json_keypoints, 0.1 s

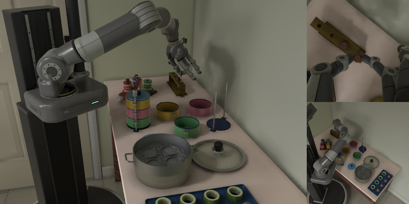R 41 722 146, -4 38 -93, 100 10 0, 16, tips 0 -22 175, 30 101 174, 0 18 177, -30 108 170. Base. Camera 1144 -460 707, -68 60 -43, 66 75 -1
{"arm": {"points": [45.7, 676.5, 256.9, 23.2, 719.8, 145.8, 59.2, 723.3, 145.8], "thumb": [0.0, -21.7, 174.9], "index": [30.3, 100.7, 174.2], "middle": [0.0, 17.8, 176.8], "ring": [-30.3, 108.5, 170.0]}, "base": [0.0, 0.0, 0.000]}

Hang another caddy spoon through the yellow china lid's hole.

{"arm": {"points": [39.1, 663.0, 276.5, 22.5, 706.4, 165.4, 43.8, 709.1, 165.3], "thumb": [0.0, -14.0, 172.2], "index": [30.3, 100.0, 174.5], "middle": [0.0, 6.0, 172.2], "ring": [-30.3, 108.7, 169.9]}, "base": [0.2, 0.0, 0.000]}
